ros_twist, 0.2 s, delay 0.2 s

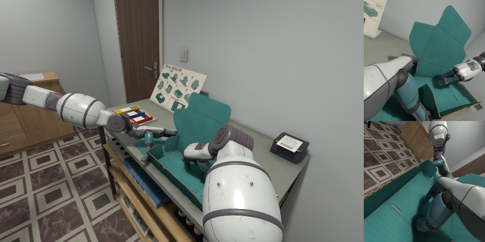R 735 -77 23, 24 5 -97, -13 99 2, 41, tips 23 15 154, 22 99 155, 8 54 93. L 702 70 36, -5 -88 -47, -100 6 0, 119, tips 17 42 132, 28 -160 130, 6 -154 138. Base. Camera 346 -378 509, 61 63 -48, 74 -67 5

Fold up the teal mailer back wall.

right_twist: {linear: {x: 0.000, y: 0.000, z: 0.000}, angular: {x: 0.00, y: 0.00, z: 0.00}}
right_gripper: {position: 0.027}
right_thumb: {thumb_x: 0.000, thumb_y: 0.000, thumb_z: 0.000}
right_index: {index_x: 0.000, index_y: 0.000, index_z: 0.000}
right_middle: {middle_x: 0.000, middle_y: 0.000, middle_z: 0.000}
left_twist: {linear: {x: 0.000, y: 0.000, z: 0.000}, angular: {x: 0.00, y: 0.00, z: 0.00}}
left_gripper: {position: 0.119}
left_thumb: {thumb_x: 0.002, thumb_y: -0.003, thumb_z: 0.004}
left_index: {index_x: -0.004, index_y: 0.019, index_z: 0.009}
left_middle: {middle_x: -0.001, middle_y: -0.030, middle_z: -0.024}
cmd_vel: {linear: {x: 0.000, y: 0.000}, angular: {z: 0.00}}
